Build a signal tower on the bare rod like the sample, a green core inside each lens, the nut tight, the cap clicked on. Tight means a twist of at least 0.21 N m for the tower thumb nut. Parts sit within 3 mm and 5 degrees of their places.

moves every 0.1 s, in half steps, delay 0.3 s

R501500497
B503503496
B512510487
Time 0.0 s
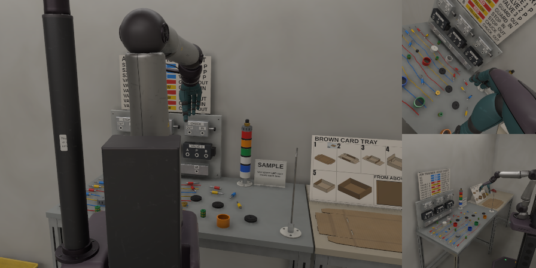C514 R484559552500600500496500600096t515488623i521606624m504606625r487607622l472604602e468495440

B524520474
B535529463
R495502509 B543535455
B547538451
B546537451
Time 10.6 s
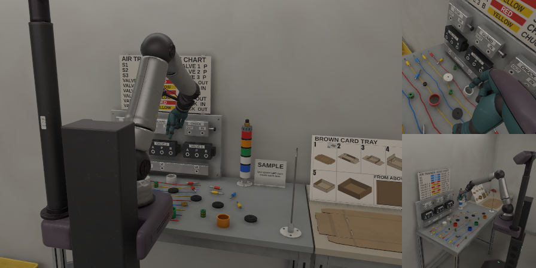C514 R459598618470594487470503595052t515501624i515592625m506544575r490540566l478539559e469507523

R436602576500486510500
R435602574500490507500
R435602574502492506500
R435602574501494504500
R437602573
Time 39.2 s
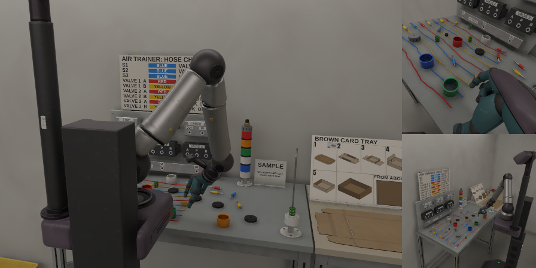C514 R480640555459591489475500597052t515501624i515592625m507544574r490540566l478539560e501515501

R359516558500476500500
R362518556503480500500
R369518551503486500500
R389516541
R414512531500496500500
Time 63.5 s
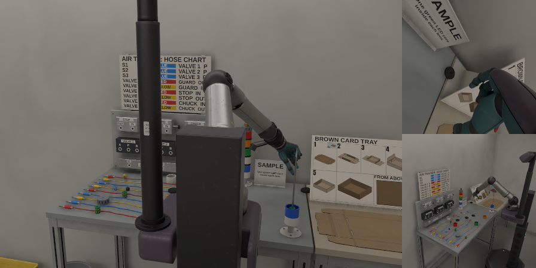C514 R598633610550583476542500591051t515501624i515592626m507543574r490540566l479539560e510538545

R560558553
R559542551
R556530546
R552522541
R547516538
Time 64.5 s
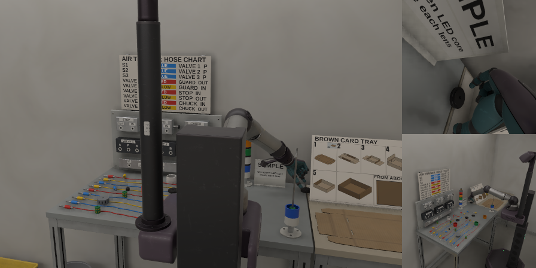C514 R617652630550583476542501591051t515501624i515592626m507543574r490540566l479539560e533568553

hold
hold
hold
R499498498
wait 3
R506508498t500506500i500496500
R510518497
R510528497
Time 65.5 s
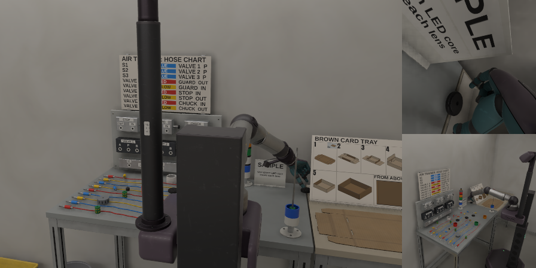C514 R619653631550583476542500591051t515502624i515592626m507543574r490540566l479539560e535570553

R509532499t500505500i500496500
R503528498t500505500i500496500
R503522498i500496500
R500512497t500504500i500496500
Rt500504500i500496500
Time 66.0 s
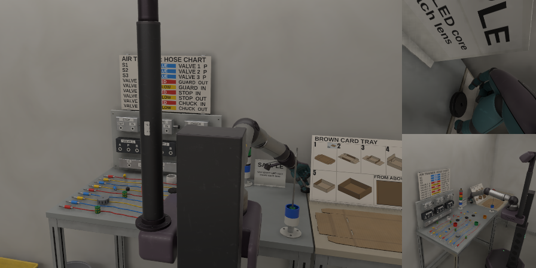C514 R620658632550583476542500591040t515509624i515586626m507543574r490540566l479539560e537575553

Ri500496500
Rt500503500i500496500
Rt500503500i500495500
Rt500504500i500495500
Ri500495500
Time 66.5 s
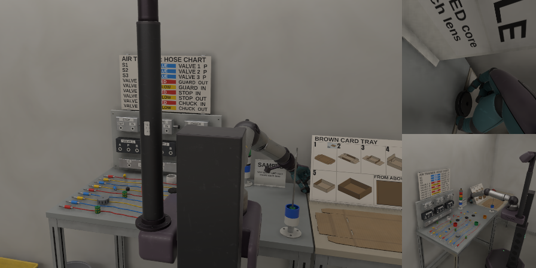C514 R620660631550583476542500591032t515515624i515580626m507543574r490540566l479539560e538576553

Rt501500500i500498500
Rt501504499i501494499m500500499r500500499l500500499
Rt501509499i501490498m500500497r500500497l500500497
Rt500512498i501489498l501500497
Rm500500497r500500497
R496492495i501491499m500500497r500500497l501501498
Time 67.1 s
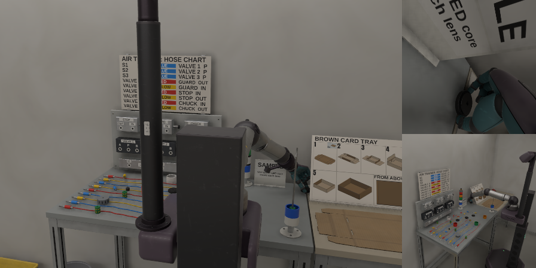C514 R620659631550583476542500591029t515516624i515576625m507543574r490540566l479539559e538576553

R489482491t501509499i501492499m500500497l501500498
R477472485t501508499i501493499m500500497r500500497l500500498
R466470473m500500497r500500497l500500498
R453470462t500507499i500493499m500500497
R445474451m500501498r500501498l500501498
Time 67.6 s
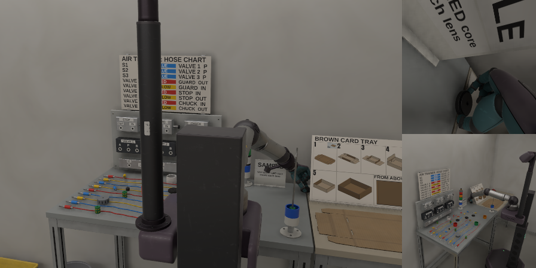C514 R620658631550583476542500591028t515517624i515575625m507543569r490540561l479540555e536573553

R432480440t501506500i500494500
R422484430r500502500
R411486418l500501500
R402484408498498501500i501494499
R400482407500496503500t500506499l500500501
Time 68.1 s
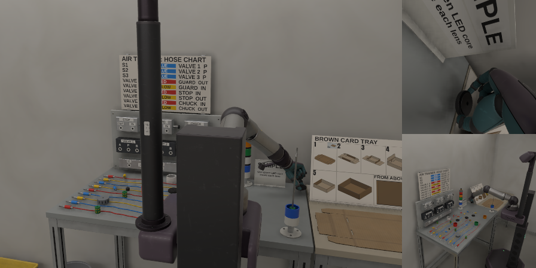C514 R610653623551583477542500591028t515517624i515576626m507544565r490540558l479540552e521560554

R408478414499494506500m500500501
R413480420500492507500
R411482421500490510500
R401490418500488510500
R391496414498486511500
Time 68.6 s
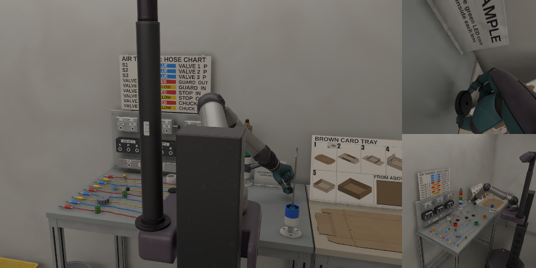C514 R591650606550584478540500592029t515516624i515576625m507544566r490542559l478541553e502547549

R390510416500488510500
R399524425499490508500
R419540440499494506500
R445548458
R467548472
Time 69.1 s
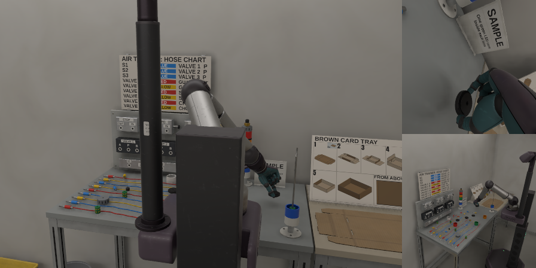C514 R568650590546587483531502595029t515516624i515576625m507544566r490542559l478541553e488537541

R484544485
R494532492
hold
R500508497
hold
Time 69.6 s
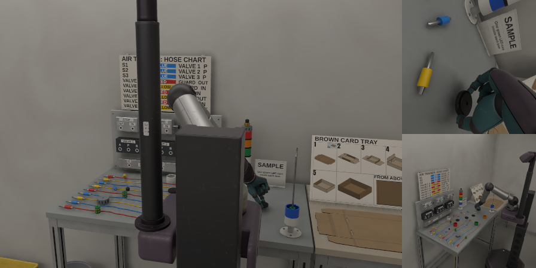C514 R561659584545588483530503595029t515516624i515576625m507544566r490542559l478541553e480544542

hold
R500500497501494502500t500505500i500496500
R500500497501492502500t500502500i500499500
R500500497500490500500t500499500i500501500
R500496497500492500500t500497500i500503500
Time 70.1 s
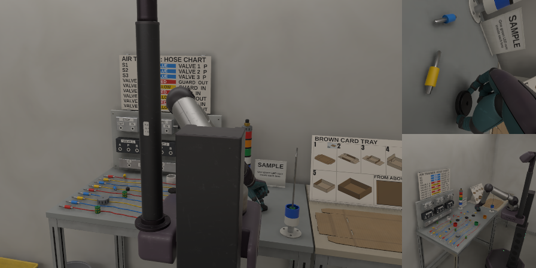C514 R561660584545588483529503596029t515516624i515576625m507544566r490542559l478541553e480545542

R500480497500494500500t500495500i500505500
R502458496t501484500i501517500m500499504r500499503l500500502
R503428498t500487500i500514500m500500505r500499505
R503404498t500491500m500500506
R502384499m500500504r500500504l500500502
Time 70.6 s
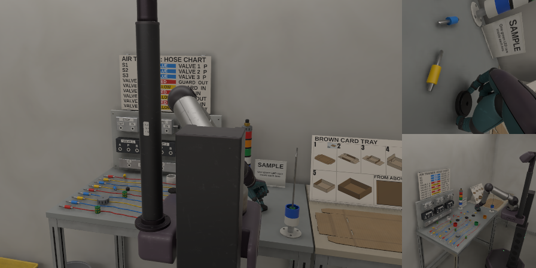C514 R560658584546588486524503597038t515510625i515583626m507544567r490541559l478541554e482542541

R502374496m500500503
R502372496
R502378496r500500501l500500502
R502398496
R502422499
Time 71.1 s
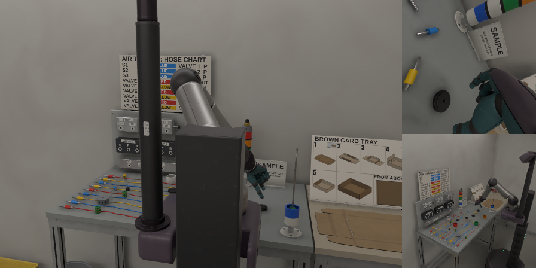C514 R561639584546588486524503597052t515501625i515592626m507544573r490541565l478541556e486523528

R502452499l501499502
R502474499
Rl501499501
hold
hold
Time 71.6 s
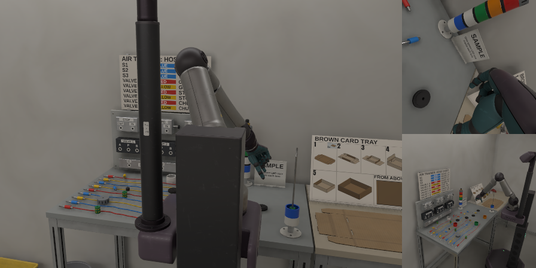C514 R561622584546588486524503597052t515501625i515592626m507544574r490541566l478540559e490512517

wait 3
R502500496
hold
hold
R503500498 B500503500
B500512500
B500525500
B500538501
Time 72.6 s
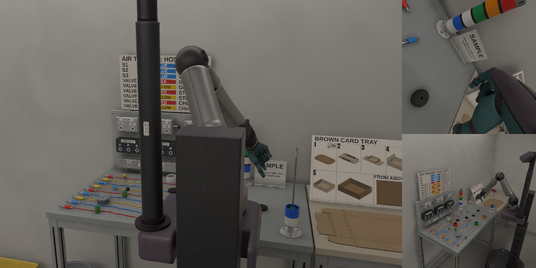C514 R561621584546588486524503597052t515501625i515592626m507544574r490541566l479539559e490512517

B500548501
B500557502
B500562501
B499565501
B499565501
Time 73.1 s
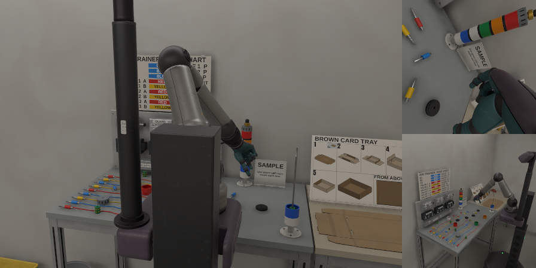C514 R541621588546588486524503597052t515501625i515592626m507544574r490541566l479539559e470512522

B500562502
B500556502
B500547501
B500537500
B500525500
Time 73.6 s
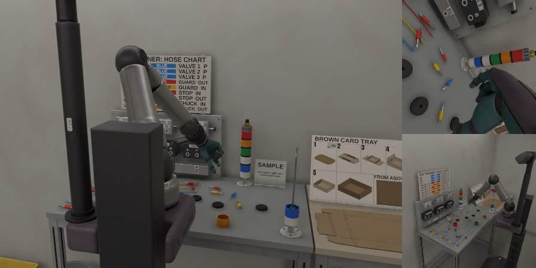C514 R504621596546588486523503597052t515501625i515592626m507544574r490541566l479539559e437512528

B500512501
hold
hold
hold
hold
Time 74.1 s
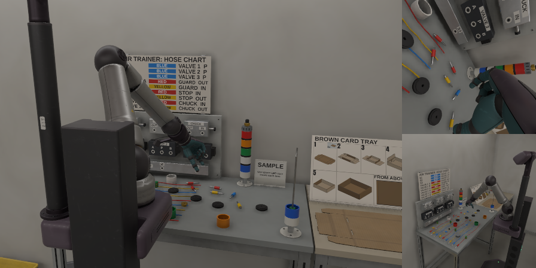C514 R496621598546588486523503597052t515501625i515592626m507544574r490541566l479539559e426512530

hold
hold
hold
hold
R507500495500502500500
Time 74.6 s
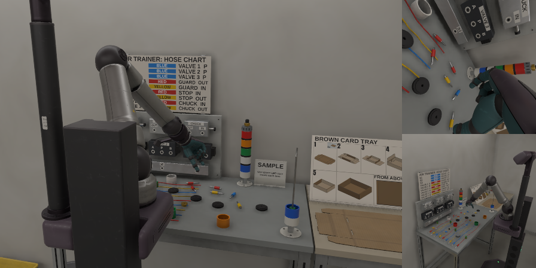C514 R496621598546588487523503597052t515501625i515592626m507544574r490541566l479539559e426512530

R514504492498506501500
R528508488497510502500
R542514483496516505500
R555518478495522506500e530512528
R567524470493528510500e536516533
R574532462490532514500e547518538
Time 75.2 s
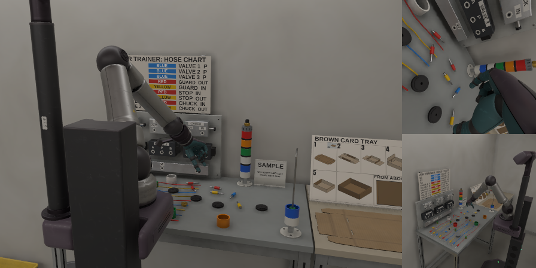C514 R499623596544588483527505596052t515501625i515592626m507544574r490541566l479539559e428513532

R578538457491534519500e558520540
R578544455493536525500e569522542
R578550455494536529500e580526541
R574554455497536534500e588528538
R572554459502536538500e597530534
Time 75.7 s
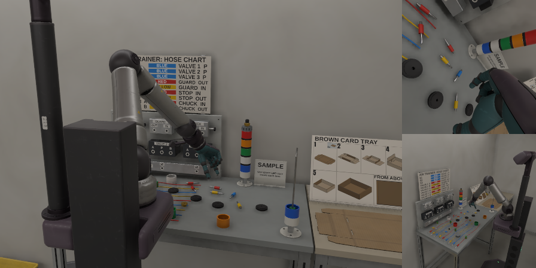C514 R514630588528591469548515586052t515501625i515592626m507544574r490541566l479539559e437516539

R569554466510534542500e604530527
R568550474517530544500e612532519
R569544483526528543500e616532511
R571536494533524540500e616532501
R576526500539524534500e616532491
